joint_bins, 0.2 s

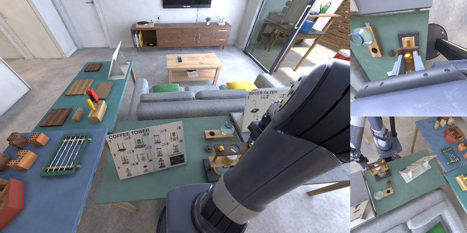R joints 45 16 108 0 56 -147, 295 -239 298, 0 0 -100, -98 -21 0, 27. Torso joints 542. Base. Camera 18 146 845, 66 -5 -75, -8 -100 0

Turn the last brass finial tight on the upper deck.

127 127 129 126 127 221 1 128 128 128 128
